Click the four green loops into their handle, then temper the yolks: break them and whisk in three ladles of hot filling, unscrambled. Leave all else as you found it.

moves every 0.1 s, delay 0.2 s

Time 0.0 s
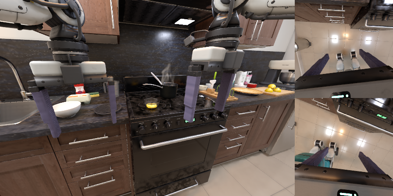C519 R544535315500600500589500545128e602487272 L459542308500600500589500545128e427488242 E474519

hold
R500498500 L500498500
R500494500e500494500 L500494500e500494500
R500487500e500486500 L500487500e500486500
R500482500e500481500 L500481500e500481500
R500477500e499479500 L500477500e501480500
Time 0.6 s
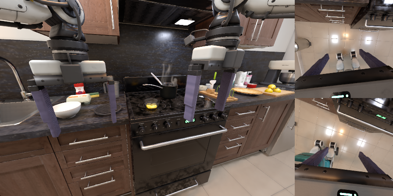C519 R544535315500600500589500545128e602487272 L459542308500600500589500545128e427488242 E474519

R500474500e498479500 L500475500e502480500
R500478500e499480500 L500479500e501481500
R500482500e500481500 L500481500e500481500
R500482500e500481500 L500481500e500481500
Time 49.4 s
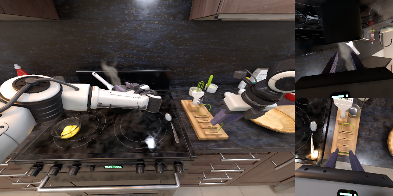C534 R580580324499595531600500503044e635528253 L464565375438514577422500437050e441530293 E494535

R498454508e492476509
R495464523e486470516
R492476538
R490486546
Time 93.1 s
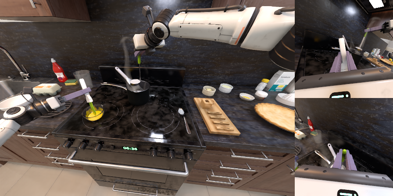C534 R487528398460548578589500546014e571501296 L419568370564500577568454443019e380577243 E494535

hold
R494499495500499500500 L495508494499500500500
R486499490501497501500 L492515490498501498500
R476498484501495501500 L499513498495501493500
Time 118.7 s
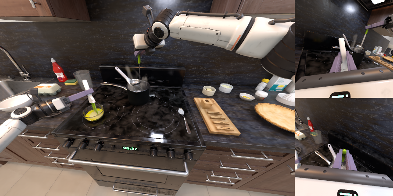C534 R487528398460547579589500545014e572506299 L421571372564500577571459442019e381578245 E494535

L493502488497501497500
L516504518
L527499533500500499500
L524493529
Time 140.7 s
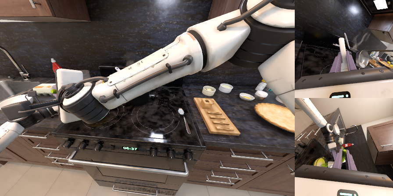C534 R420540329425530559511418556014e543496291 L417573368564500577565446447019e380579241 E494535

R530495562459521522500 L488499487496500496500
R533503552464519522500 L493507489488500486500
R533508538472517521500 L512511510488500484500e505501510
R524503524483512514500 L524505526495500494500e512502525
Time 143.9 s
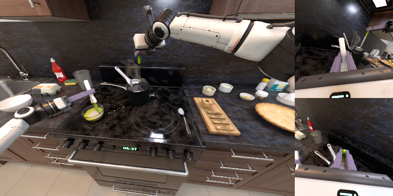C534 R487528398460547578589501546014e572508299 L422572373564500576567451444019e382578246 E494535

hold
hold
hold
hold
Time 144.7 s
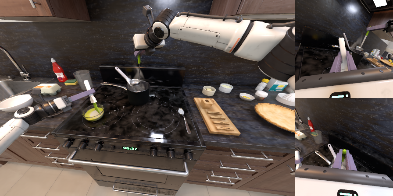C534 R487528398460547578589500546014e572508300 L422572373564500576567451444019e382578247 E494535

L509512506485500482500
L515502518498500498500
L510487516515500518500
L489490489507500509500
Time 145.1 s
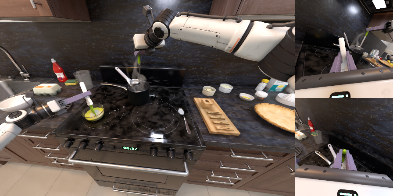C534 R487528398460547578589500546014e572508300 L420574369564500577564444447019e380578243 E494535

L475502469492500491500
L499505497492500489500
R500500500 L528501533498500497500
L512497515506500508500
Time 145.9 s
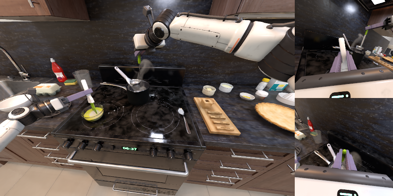C534 R487528398459547578589500546014e572508300 L417571368563500578571461442019e380579241 E494535

L512488518514500517500
L489491489507500509500
L474502468492500491500
L499505497491500489500e498498497
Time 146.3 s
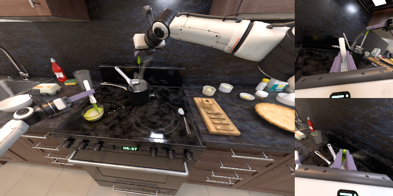C534 R487528398460547578589500546014e572508299 L421570373564500577571461441019e381580244 E494535

L530503534496500494500e517501534
L517505518495500494500
L485508480494500494500
L472499467503500503500
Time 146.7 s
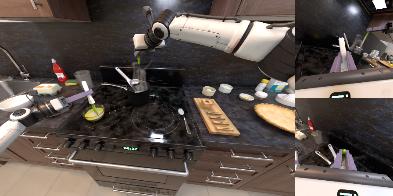C534 R487528398460547579589500545014e572508300 L423572374564500577565448445019e383580247 E494535

L481488480513500514500
L504489508514500517500
L523495528509501511500
L526502530497500497500
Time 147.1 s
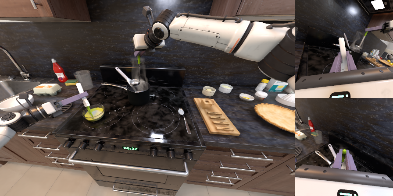C534 R487528398460547578589500546014e573508300 L415571366563500577570458443019e380580241 E494535

L518507519487499485500e507498516
L497510493486499483500e494499491
L478509471491500489500e485499471
L474499469502500503500
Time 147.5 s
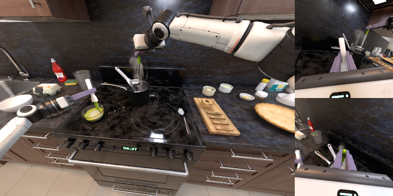C534 R487528398460547578589500546014e572508299 L424572375564500577568452444019e384580249 E494535

L484488483512501514500
L512490516510501512500
L532497539503500503500
L512505512493500491500
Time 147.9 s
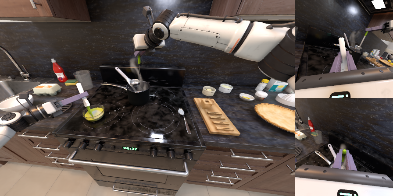C534 R487528398460547578589500546014e573508300 L416571366564501577570457443019e381580243 E494535

L481510474489499487500e485498473
L482501479503500503500
L504490507516501518500
L517498521502500503500
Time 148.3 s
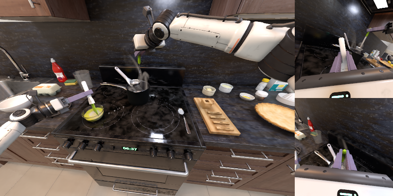C534 R487528398459547578589501546014e572508299 L418573368563501577565446447019e380580241 E494535

L515509515485500483500
L490502488493499492500
L473491470508500509500
L498490499509501511500e498496501
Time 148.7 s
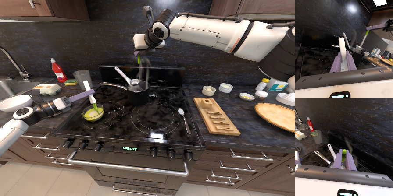C534 R487528398460547578589500546014e572508299 L422573372564500577564446446019e382580243 E494535

L529498534503500503500e515499534
L513507513493500492500e506501510
L481511474488500486500e488500473
L482502478499500498500
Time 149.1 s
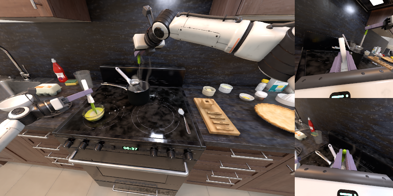C534 R487528398460547578589500545014e572508299 L423571374564500576568455442019e383580246 E494535

L503492505512500513500
L509492514511500513500
hold
hold
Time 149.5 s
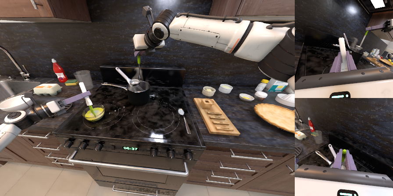C534 R486528398460547578589500545014e572508300 L419571370564500577570459442019e382580244 E494535

hold
hold
hold
hold
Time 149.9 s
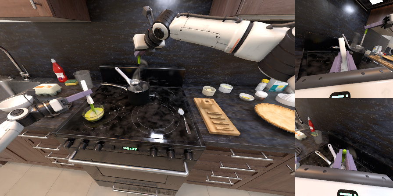C534 R487528398460547578589500546014e573508300 L419571370564500577571461441019e382580244 E494535

hold
hold
hold
hold
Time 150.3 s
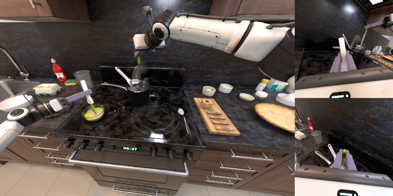C534 R487528398460547578589500546014e572508300 L419571370564500577571461441019e382580244 E494535

L507505506492500492500
L510508508487501486500
L492500489497500496500
L476491472508500509500
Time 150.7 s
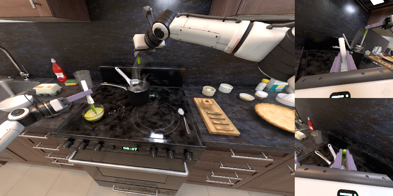C534 R487528398460547578589500546014e572508300 L421573372564501577567451444019e383580246 E494535

L499491500508500510500e498497502
L529498534502501503500e516500535
L514507514493500492500e506501511
L482511475489499487500e487499473
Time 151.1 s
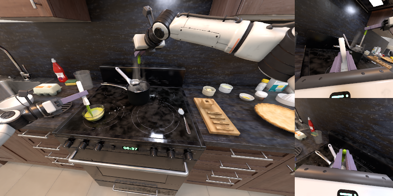C534 R486527398460547579589500546014e573508300 L420570371564501576570458442019e383579248 E494535

L481499478503500503500e491500481
L503490506516501518500e505502510
L517498521503500503500e510502520
L516509515486500483500e507501512
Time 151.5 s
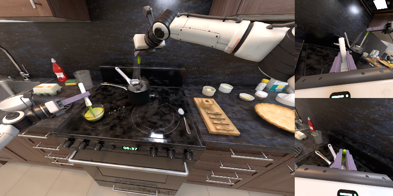C534 R487528398460547578589500546014e573508300 L418572368564501577568452444019e381580242 E494535

L491502488493500492500
L472491470508500509500
L497491499509500511500
L529497533502500503500
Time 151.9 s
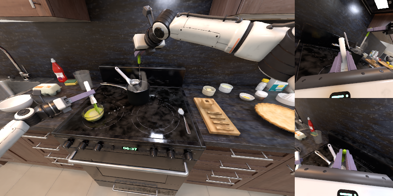C534 R487528398460547578589500546014e572508299 L418572368564501577567451445019e379579240 E494535

L514506513493500492500
L481511475489500487500
L481500478503500503500e490498481
L500488502517500520500e501498505
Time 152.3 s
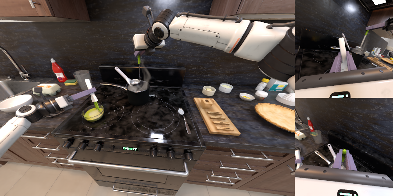C535 R487529398460547578589501546014e572508299 L420573371564501577566448446019e380580241 E494535

L499492500509500511500e498498499
L487502484493500491500e491497483
L497509493486500483500
L517511516488500485500
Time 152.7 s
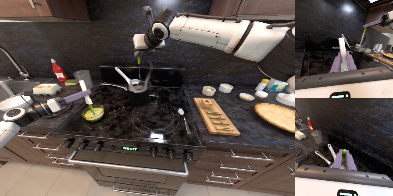C534 R487528398460547578589500545014e572508299 L417571368564501577572464441019e380579241 E494535

L527503532498500497500
L522491530509500511500
L502488505514500517500
L482492480512499515500
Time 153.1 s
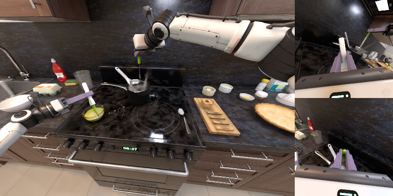C534 R487528398460547578589500545014e572508299 L423573374565500576565447445019e385580249 E494535

L473499469502500503500e482496469
L478504472492501489500e485495473
L498509494487500483500
L518511517488500486500
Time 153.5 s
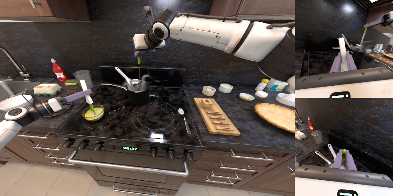C534 R487528398460547578589500546014e573508300 L416571367564501577571460442019e379579239 E494535

L522500526503500504500
L513487519516500519500
L489492490507500508500
L474502469492500491500
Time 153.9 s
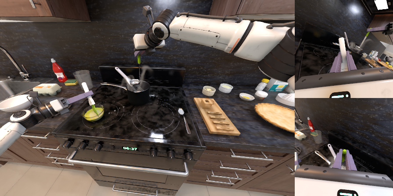C534 R487528398460547578589500545014e572508299 L421573371564500577566450445019e382580245 E494535

L499505497491500489500
L529501533498500497500e516500533
L512496514507500508500
L479494477511500513500
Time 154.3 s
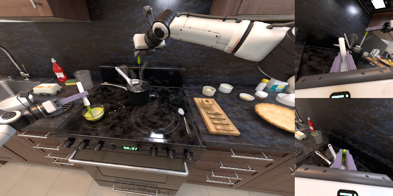C534 R486528398460547579589500546014e573508300 L421572371564500576566449445019e384580248 E494535

L483504478497500497500
L507514503484500481500
L518504520497500496500
L512488517514500517500
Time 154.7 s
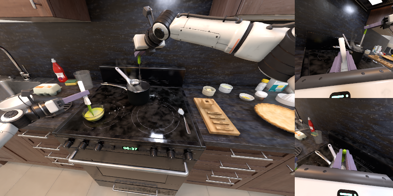C534 R486528398460547579589500546014e573508300 L418573368564501577567450445019e382580243 E494535

L489490489507500509500e491494490
L473502467493500491500e480493468
L492505490e495499490
L520503524498500498500
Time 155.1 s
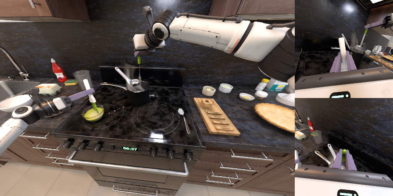C534 R487528398460547578589500546014e572508300 L418571368564501577570457443019e379579240 E494535

L523501526500500501500
L508500509
hold
L499500499
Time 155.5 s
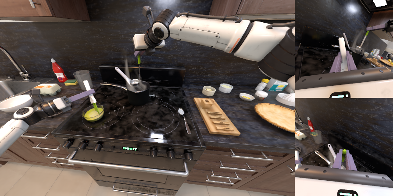C534 R487528398460547578589500545014e572508299 L422572373564501576567452444019e383580246 E494535

hold
hold
hold
hold
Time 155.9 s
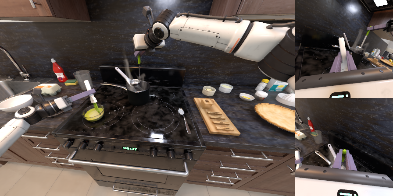C534 R487528398460547578589500546014e572508300 L422572373564501577567452444019e383580247 E494535

hold
hold
hold
hold
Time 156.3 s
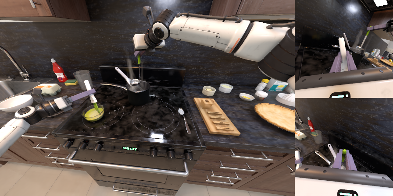C534 R487528398460547578589500546014e572508300 L422572373564501577567452444019e383580247 E494535

hold
hold
hold
hold
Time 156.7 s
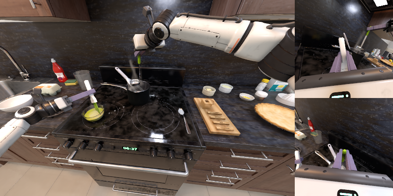C534 R487528398460547578589500546014e572508300 L422572373564501577567452444019e383580247 E494535

hold
hold
hold
hold
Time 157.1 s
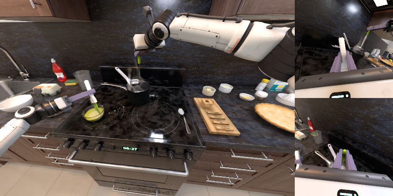C534 R487528398460547578589500546014e572508300 L422572373564501577567452444019e383580247 E494535

hold
hold
hold
hold
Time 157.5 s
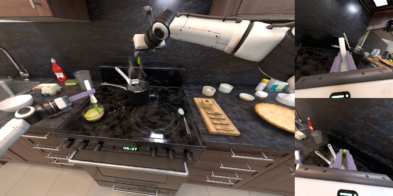C534 R487528398460547578589500546014e572508300 L422572373564501577567452444019e383580247 E494535

R501508500
R500517500501500499500
R495522496504500495500
R488523489507500491500
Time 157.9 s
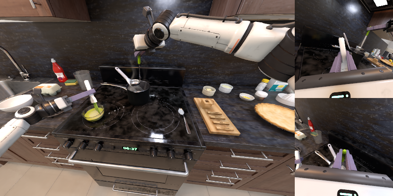C534 R487529398460547578589500546014e573509300 L422572373564501577567452444019e383580247 E494535

R482522485509500489500
R481520484509500487500e482495500
R482522484509500487500e479497501
R484523485508500489500e482502502
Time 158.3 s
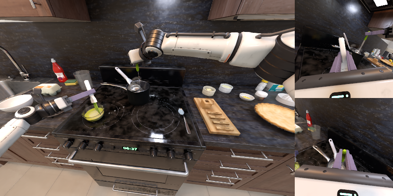C534 R481540393466543584588482545014e568509301 L422572373564501577567452444019e383580247 E494535

R491525491505500494500e488507504
R497524497
R500522499
R500518499
